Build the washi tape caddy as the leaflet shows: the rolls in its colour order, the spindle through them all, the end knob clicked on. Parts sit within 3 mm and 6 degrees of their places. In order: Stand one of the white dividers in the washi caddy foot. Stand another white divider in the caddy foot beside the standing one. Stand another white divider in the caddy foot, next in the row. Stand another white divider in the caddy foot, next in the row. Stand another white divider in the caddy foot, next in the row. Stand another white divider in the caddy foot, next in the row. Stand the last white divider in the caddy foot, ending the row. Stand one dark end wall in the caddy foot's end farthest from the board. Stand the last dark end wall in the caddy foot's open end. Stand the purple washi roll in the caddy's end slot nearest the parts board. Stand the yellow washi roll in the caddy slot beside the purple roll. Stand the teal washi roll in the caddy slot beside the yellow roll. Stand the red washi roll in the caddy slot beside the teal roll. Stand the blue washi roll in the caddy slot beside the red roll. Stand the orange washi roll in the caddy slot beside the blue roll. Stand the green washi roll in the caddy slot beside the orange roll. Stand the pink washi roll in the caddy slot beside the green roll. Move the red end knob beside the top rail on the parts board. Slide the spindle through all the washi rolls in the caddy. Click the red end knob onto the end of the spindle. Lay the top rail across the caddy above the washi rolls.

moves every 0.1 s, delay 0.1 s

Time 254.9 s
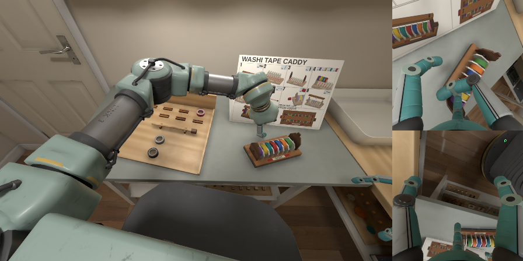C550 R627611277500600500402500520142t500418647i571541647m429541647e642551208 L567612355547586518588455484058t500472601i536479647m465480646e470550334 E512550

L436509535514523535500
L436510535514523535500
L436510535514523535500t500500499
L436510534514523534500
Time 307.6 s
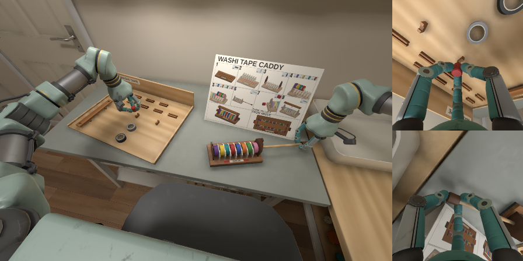C550 R605625340493600500401493493021t500472647i512507649m489508649e628545275 L424617385512598514436519426016t500516645i514492646m486492646e386569313 E512550

R462499495
R461499495
R461499495
R462499495
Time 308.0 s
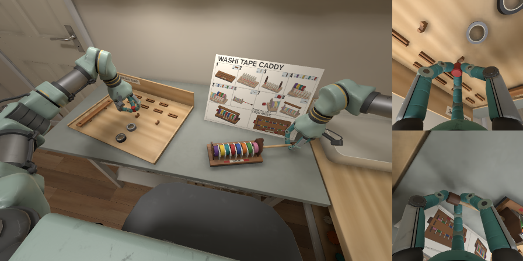C550 R594625339493600500400493493021t500472647i512507649m489508649e627545278 L424617385512598514436519426016t500516645i514492646m486492646e386569313 E512550

R461499495
R462499495500500500500
R463499496
R467499496
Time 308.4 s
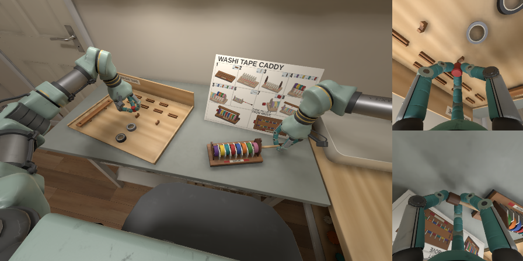C550 R582625338493600500400493493021t500472647i512507649m489508649e623545282 L424617385512598514436519426016t500516645i514492646m486492646e386569313 E512550

R477499497
hold
hold
hold
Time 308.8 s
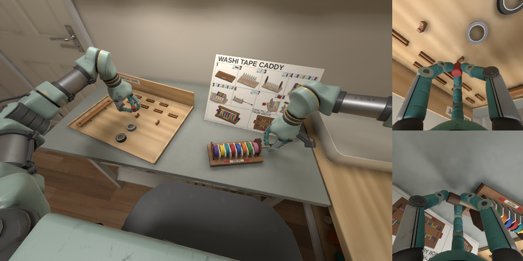C550 R573625337493600500400493493021t500472647i512507649m489508649e621545285 L424617385513598514436519426016t500516645i514492646m486492646e387569313 E512550

hold
Rt500500499i505503500m495503500
hold
Ri508504502m492504502
Rt500500499i510505503m490505503
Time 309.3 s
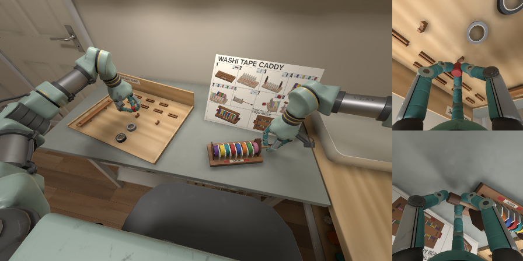C550 R573625337493600500400493493026t500471647i514509649m486510649e620545285 L424617385512598514436519426016t500516645i514492646m486492646e387569313 E512550

Ri509505502m491505502
Rt500500501i507504500
Rt500500501i505502499m495502499
Ri505502499m495502499
